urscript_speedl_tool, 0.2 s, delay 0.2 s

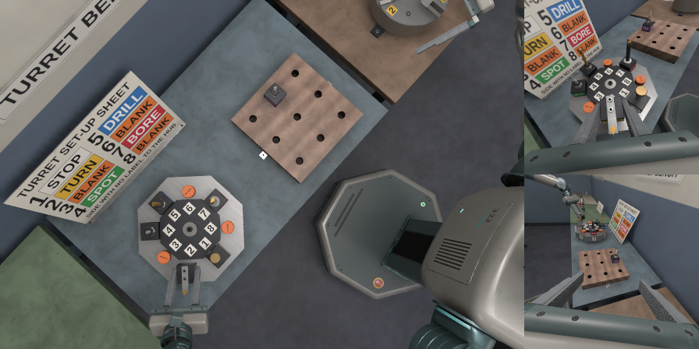R 355 934 421, -75 57 -34, -41 0 91, 128. L -188 1067 -187, -3 77 64, 100 0 5, 48. Camera 1221, 1 100 6, 100 -1 0

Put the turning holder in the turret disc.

speedl(in_tool([0.000, 0.000, 0.000, 0.00, 0.00, 0.00]), a=5) # right
rq_move(0) # right
speedl(in_tool([0.000, 0.001, 0.002, 0.00, 0.00, 0.00]), a=5) # left
rq_move(180) # left
